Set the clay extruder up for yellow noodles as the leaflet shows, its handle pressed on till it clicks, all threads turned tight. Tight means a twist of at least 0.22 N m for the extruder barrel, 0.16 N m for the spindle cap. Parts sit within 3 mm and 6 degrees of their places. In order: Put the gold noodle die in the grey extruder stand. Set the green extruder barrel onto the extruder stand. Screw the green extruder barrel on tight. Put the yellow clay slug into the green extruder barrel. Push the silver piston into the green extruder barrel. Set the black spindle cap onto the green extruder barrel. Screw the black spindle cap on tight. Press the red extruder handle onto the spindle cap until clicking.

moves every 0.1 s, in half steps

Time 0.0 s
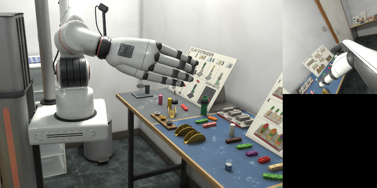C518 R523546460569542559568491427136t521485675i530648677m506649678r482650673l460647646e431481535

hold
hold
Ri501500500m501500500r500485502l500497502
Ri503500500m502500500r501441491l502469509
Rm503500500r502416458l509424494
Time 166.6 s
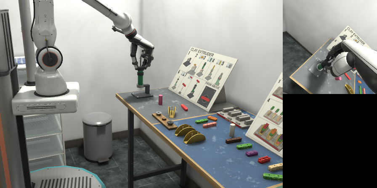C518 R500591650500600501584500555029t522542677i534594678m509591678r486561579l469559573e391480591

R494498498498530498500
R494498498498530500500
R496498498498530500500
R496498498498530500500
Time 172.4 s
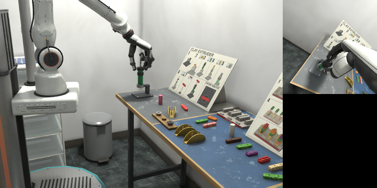C518 R499593651500600499590500543043t521534677i534598678m509599678r486557594l469556584e390480591

R500498498504472500500
R502498498504470500500
R502498498502470500500
R500498500502468500500
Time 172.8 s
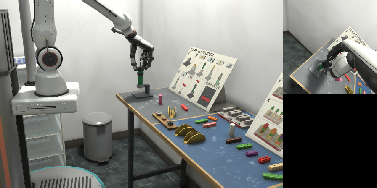C518 R499593651500600499578500562043t521534677i534598678m509599678r486557594l469556584e392480592

R500498498502462502500
R502496498502458502500
R502498498502452500500
R500498500502442500500
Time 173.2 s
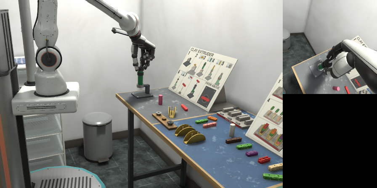C518 R499593651501600499554500584043t521534677i534598678m509599678r486557594l469556584e398481593

R500500498502436502500
R502500498502426504500
R502500498502414504500
R502500498500420504500
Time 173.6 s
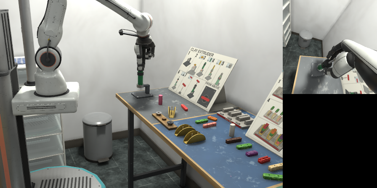C518 R500592651502600500498500600043t521534677i534598678m509599678r486557594l469556584e414484596

R500500498500438504500
R498500498500462504500
R498500498500486504500
hold
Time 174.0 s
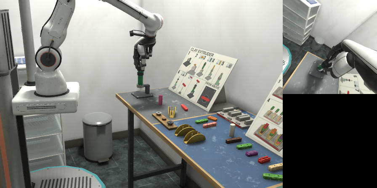C518 R500593651501600501467500594043t521534677i534598678m509599678r486557594l469556584e423487599

hold
Rt500504500i500496500m500496500
Rt500506500i500495500m500494500
R498498498500502500500i500494500m500494500
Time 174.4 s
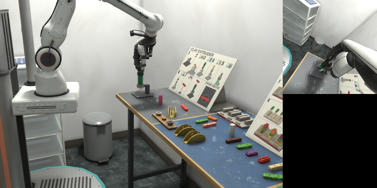C518 R500593651500600500468500595039t521536677i534596678m509597678r486557594l469556584e424488599

R498498498500504500500t500505500i500494500m500494500
R498498498500504500500t500500499i500499500m500498500
R498498498500508500500t501508498i499497499m500496498r500500499l501500499
R498500498500524500500t502515496i498494498m499494497r500500496l501500496
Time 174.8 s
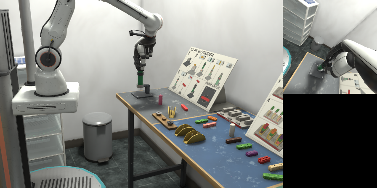C518 R500593651500600500472500596033t521538677i534593678m509592679r486557594l470556584e423487598

R498498498500542500500t502521495i498491497m499491496
R496498498500566498500r500500496l501501496
R496498498498584498500t502519495i499490497r500500496l501501496
R496498498500582498500r500500496
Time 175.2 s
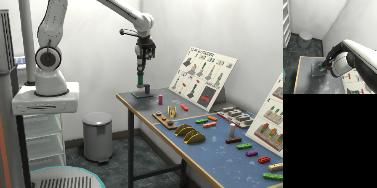C518 R500593651498600500519501598030t521540676i534592678m508591678r486557588l470557579e410483595

R496498498500572496500r500501496l500501497
R494498498498564496500r500501496l500501497
R494498500498554496500
R496500500498546496500m500491497r499501496l500501497
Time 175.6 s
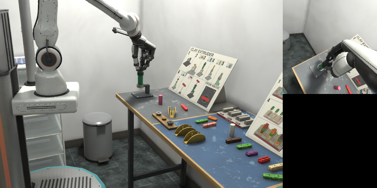C518 R499593651499600500564500577030t520541676i534592678m508592678r486558583l470558575e396480593

R496500498498540498500
R496498498500536498500
R496500498498532498500r500502498l500501499
R496500498498530500500
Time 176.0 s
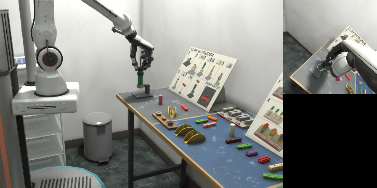C518 R499593651500600501581500558030t520541676i534592678m509592678r486558581l469559573e391480591

R496500498498528500500
R496500498498528500500
R496500498498530500500
R496500498498532500500
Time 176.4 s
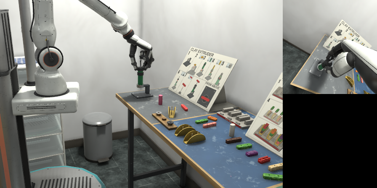C518 R499593651500600501593500536030t520541676i534592678m509592678r486560580l469560572e390480591

R498498498498532500500
R498498498498536500500
R498498500498544500500
R498498500498550500500
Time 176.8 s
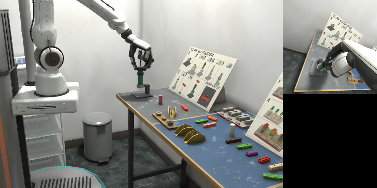C518 R499593651500600501600500508030t520541676i534592678m509592678r486560580l469560572e391480592

R498498500496562498500t504518496r499501499
R498498500496576500500
R500498500498586500500
R500498502498594500500
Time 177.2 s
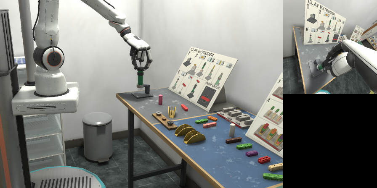C518 R499593651500600501589500454030t521540677i534592678m509591678r485561579l469560572e399481599

R500496502498600500500
R502496502498602502500
R502496502498602502500
R502498502498602502500
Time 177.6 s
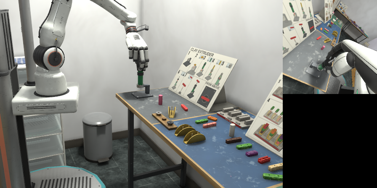C518 R499593652501600501531500405030t521541677i534592678m509592678r485561579l469560572e415488615

R502498502498604502500
R502496500500604502500
R502498500500604502500
R502498500502604502500
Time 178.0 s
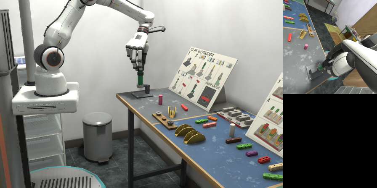C518 R499593652501600499453500412030t521541677i534593678m509592678r485561579l469560572e432499623

R502498500502604500500
R502498498502604500500
R502496498502594500500
R502496498502576500500
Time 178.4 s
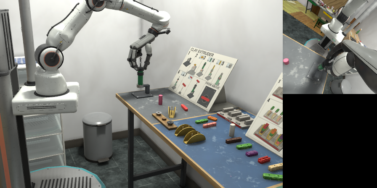C518 R500593652500600498405500470030t522541677i534593678m509592678r485561579l469560572e442504619

R500496498504550500500
R500496498504524500500
Rt501517495i498488497
hold
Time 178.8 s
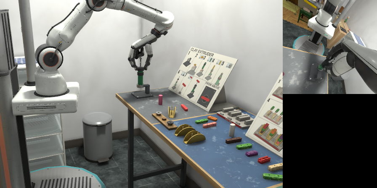C518 R500593652500600499400500493030t522541677i534593678m509592678r485561579l469560572e443503616

hold
Rt501510497i499493498m500494498
R500496498502498500500t500502500i500499500m500499500
R500496498502494500500t500499500i500501500m500501500
R498496498500486500500t500499500i500501500m500501500
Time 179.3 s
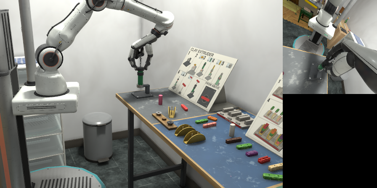C518 R500593652499600500400499491032t522540677i535595679m509593679r485561579l469560572e443503616

R498498500500462500500t500498500i500502500m500502500
R498498500500438500500t500497500i500502500m500502500
R498498500500418498500t500495500i499504499m500505499r500499502l501498503
R496498500500402500500r500499505l500498504
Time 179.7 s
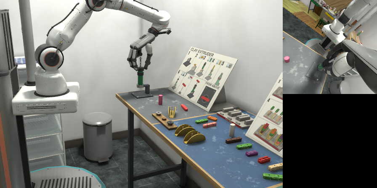C518 R500593652500600501413501450039t522537677i534598678m509597678r485560580l469559573e440503621

R496498498498396500500t499498500i499501500r501496507l501497508
R496498498496396500500i500499500m501500500r500498508l500499505
R496498498498398500500m500499500r500500506l500500504
R496498498498396500500i500499500r500500506l501500502
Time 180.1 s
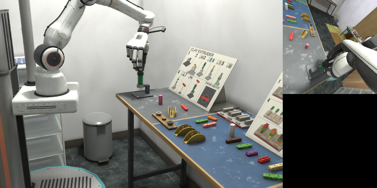C518 R499593652499600501474501403042t521535677i534598678m509599678r486557589l469557580e428496622

R496496498498396498500r500500503l501500502
R496496498500398498500r500500503l501500502
R496496496500398498500r500500502l500500502
R494496496500398498500
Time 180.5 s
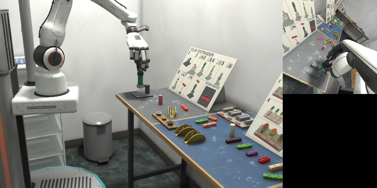C518 R499593652499600500551500414042t521535677i534598678m509598678r486558593l469557583e411486612

R494496496500400498500l500499501
R496498496500402500500l501499501
R496498496502408500500
R498498496502416498500
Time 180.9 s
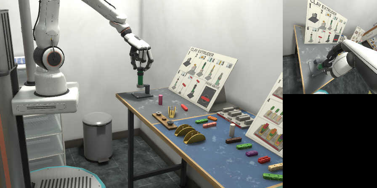C518 R499593651499600499593501464042t521535677i534598678m509598678r486557594l470556584e397481597

R498498496504428498500
R498498496504442500500
R498496496502452498500
R500496496502460498500
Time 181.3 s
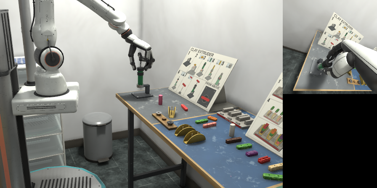C518 R499593651500600499598501519042t521535677i534598678m509598678r486557594l470556584e390480591

R500498496504466500500
R500498498504470500500
R500498498502470500500
R500498498502472500500
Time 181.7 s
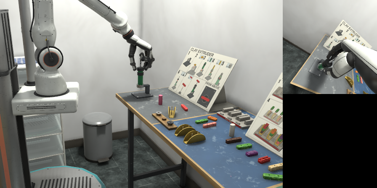C518 R499593651500600499592500540042t521535677i534598678m509598678r486557594l470556584e390480591

R500498498502472500500
R500498498502470500500
R500498498502468500500
R500500498502466502500
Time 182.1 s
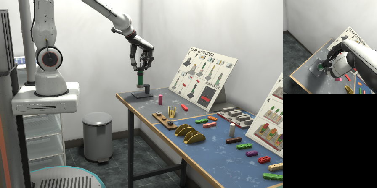C518 R499593651501600499580500560042t521535677i534598678m509598678r486557594l470556584e392480591

R500500498502462502500
R502498500502458500500
R500498500502452500500
R500498498502444502500
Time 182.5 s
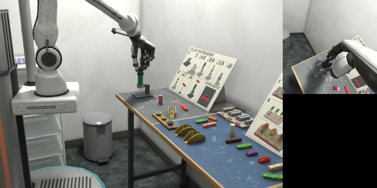C518 R499593651501600499554500584042t521535677i534598678m509598678r486557594l470556584e398481593

R500500498502436504500
R502500498502424504500
R502500498502414502500
R502500498502420504500
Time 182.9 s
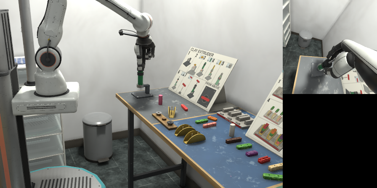C518 R500593651502600500499500600042t521535677i534598678m509598678r486557594l470556584e413484596

R500500498500436504500
R500500498500460504500
R498500498500484504500
hold
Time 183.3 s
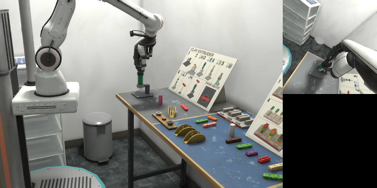C518 R500593651501600501467500594042t521535677i534598678m509598678r486557594l470556584e423488599

R498498498
Rt500501500
Rt500505500i500495500m500496500
hold
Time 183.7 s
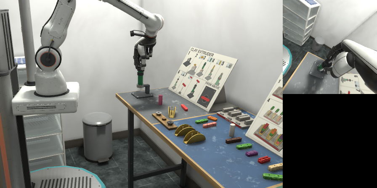C518 R500593651500600500467500595037t521538677i534596678m509596678r486557594l470556584e424488599

R498498500500502500500t500505500i500495500m500496500
R498498500500504500500t500500499i500498500m500496500
R498498498500504500500i500500499m500496500
R498498498500506500500m500496500
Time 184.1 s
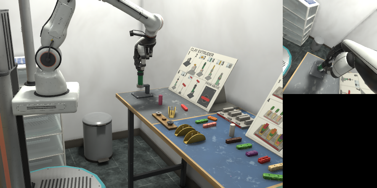C518 R500593651500600500469500595034t521538676i534594678m509592678r486557594l470556584e423488599

R498498498500518500500t500504500i500497500m500499500
R498500498500534498500t501511498i499494499m500497498r500500496l500500497
R496500498500556498500t502515497i499492499m500495498l501500496
R494498498500578498500t502516496i499492498m500493497r500500496l501501496
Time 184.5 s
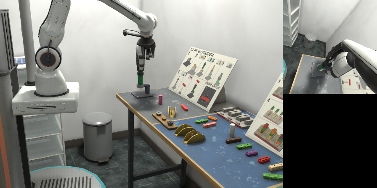C518 R500593651499600500503500600031t520540676i534592678m509592677r486557591l470556581e416485597

R494498498500584498500t503518495i499491497m500493497r500500496l501501496
R494500498500576498500i498491498r500500496
R494498498500570498500t504518496i498491498m500492497r500500496l500501497
R494498500498558496500r500501496l500501497
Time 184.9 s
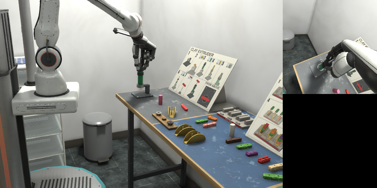C518 R500593651499600500552500585030t520540676i534593678m509592677r486557587l470557577e400481594

R494500500498550496500
R496500500498544498500r499501496l500501497
R496500500498538498500
R496500500498532498500i499490497r499501497l500501498
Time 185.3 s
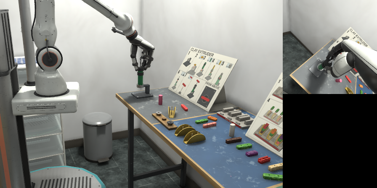C518 R499593651500600500580500560030t520541676i534593678m509592677r486558582l469559574e392480592

R496500500498530498500
R496500500498530500500r500502498l500501499
R496500500500528500500
R496500500500528500500
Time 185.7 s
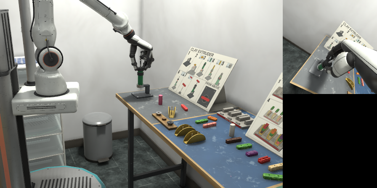C518 R499593651500600501591500541030t520541676i534592678m509592677r486560580l469560572e390480591

R496500500498530500500t505517495r500502499
R496500500498532500500
R496500500498536498500
R496500500498542498500
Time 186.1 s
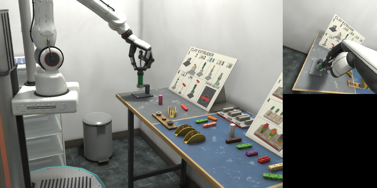C518 R499593651500600501599500516030t521541676i534593678m509592677r486561579l469560572e390480591

R498500500498546500500
R498498502498556500500
R498498502498570500500
R500498502498584500500
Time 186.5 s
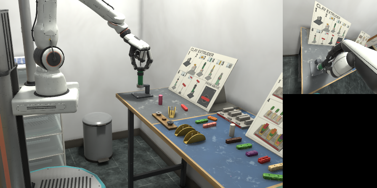C518 R499593651500600501595500468030t522541676i535593678m509592677r486561579l469560572e395480595

R500498502498592500500
R502498504498596500500
R502498504498600502500
R502496504498602502500
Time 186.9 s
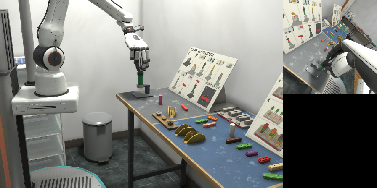C518 R499593651501600501547500412030t521540676i534593678m509591677r486561579l469560572e409485610

R504496502498604502500
R504498502498606502500
R504498502500606502500
R504496500500604500500
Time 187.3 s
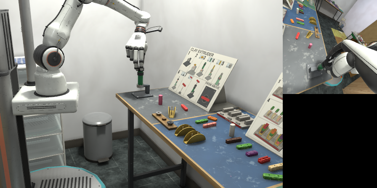C518 R499593652501600499469500405030t521541676i534593678m509592678r486561579l469560572e426495622

R504498500500604500500t504516496i498488497
R504498498502604500500
R504496498504604500500
R504498498502602500500
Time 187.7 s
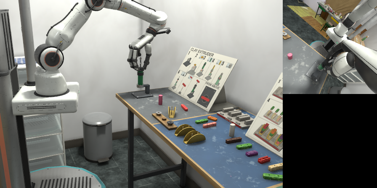C518 R499594652500600499410500456030t522541676i535593678m509592678r486561579l469560572e440503622

R502496496502584500500
R502496496504560500500
R500496496504534500500
R500496496
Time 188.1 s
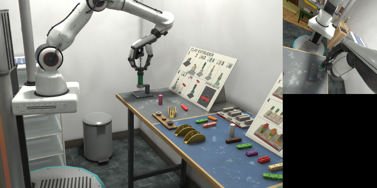C518 R500594652499600499400499493030t523541676i535593678m509592677r486561579l469560572e443504617

hold
hold
Rt501509498i499493498m500496498
R500496498500498498500t500501500i500499500m500499500
R500496498500494498500t500499500i500501500m500501500
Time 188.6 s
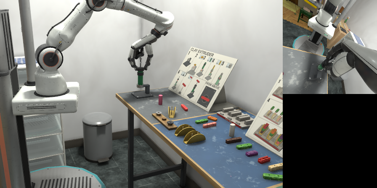C518 R500593652499600500400499493031t522541676i535594678m509592678r486561579l469560572e443503616

R500498498502486500500t500498500i500501500m500501500
R500498498502464500500t500498500i500502500m500502500
R498498498500438500500t500497500i500502500m500502500
R496498498498416500500i500502500m500503500
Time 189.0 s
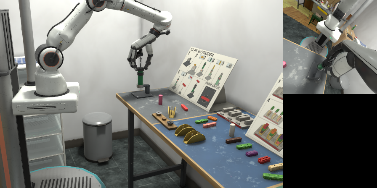C518 R500593652500600501406500466037t522538676i535597679m509595678r486561579l469560572e442504619

R496498498498402500500
R496498500498398500500m500502499
R496498500498396500500t500499500r500498503l501498503
R496498498498396498500t499499500i499500499m500501500r500499505l500498504
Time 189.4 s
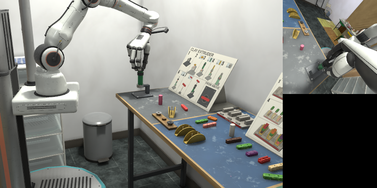C518 R499594652499600501456500410040t522537676i535598679m509598677r486561580l469559573e432498623

R496496498498396498500r500497510l501497508
R496494496498396500500t499499501i499500500l500499505
R496496496498398500500r499500505l500500504
R496496496500398498500r500500503l500500502
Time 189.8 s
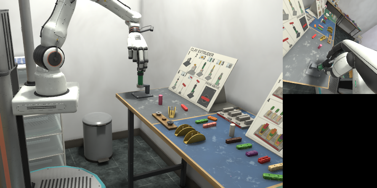C518 R499594652499600500533500406042t521535677i534598678m509598678r486558590l469557580e415488616

R496498498502398498500r500500503l501500502
R496498498502400498500l501500502
R496498496500402498500r500499502l501500502
R496496496502410498500r500499502
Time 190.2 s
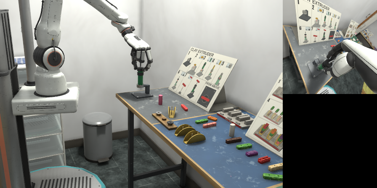C518 R499594652499600499585501448042t521535677i534598678m509598678r486558592l469557583e400481600

R496496496502420498500l500499501
R496498496502430498500l500499501
R498498496504442500500
R500498496504452500500
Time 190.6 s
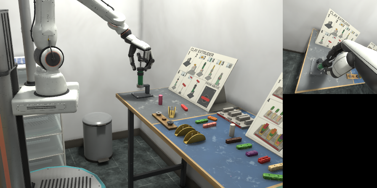C518 R499594651499600499600501509042t521535677i534598678m509598678r486557594l469556584e392480592

R500496498502460498500
R498498498502464500500l501500500
R500498498504468500500
R500498498504472500500
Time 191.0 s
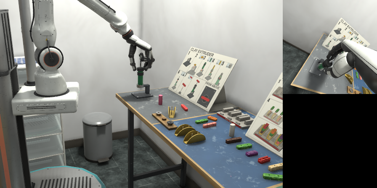C518 R499593651500600499593501537042t521535677i534598678m509598678r486557594l470556584e390480591

R500498498502472500500
R500498498502472500500
R500498498502470500500
R500498498502468500500
